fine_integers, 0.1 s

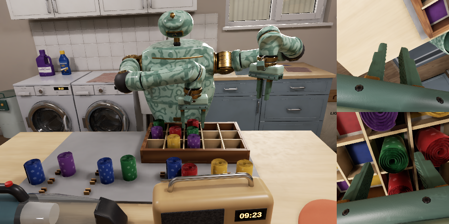R 471 73 110, 0 0 -100, 2 -100 0, 64. L 432 342 213, 0 -1 -100, -69 -72 0, 20. Base. Camera 1314 63 504, -92 -9 -37, -8 100 -4
47072,7291,11020,31401,299,4,6420,43249,34200,21267,29119,-11641,60,2020,0,0,0

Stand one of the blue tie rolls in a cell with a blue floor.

46990,7306,12701,31395,292,-14,6421,43254,34175,21266,29120,-11645,59,2020,5,9,-4
